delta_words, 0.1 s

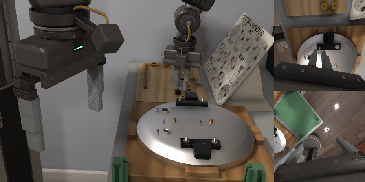R -89 232 393, 0 100 0, -50 0 -86, 110. L 146 429 945, 0 100 0, 95 0 -31, 16. Base. Camera 567, 1 43 90, 100 -2 0

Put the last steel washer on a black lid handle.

R right 0 L down 4 close 7 B500500500
